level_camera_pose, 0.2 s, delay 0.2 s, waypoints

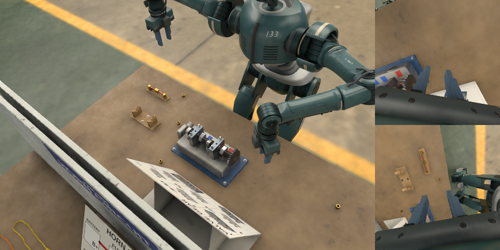R -213 827 1174, 0 100 0, 67 0 74, 40. L 129 986 669, -2 100 0, 23 1 -97, 32. Base. Camera 1141, -11 76 64, 99 14 0
R447707543500600500567500574040 L532747417498600500523501403032 B500500500

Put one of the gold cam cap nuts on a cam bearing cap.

R447707543500600499567500574041 L544752410498600500552501414032 B499500500
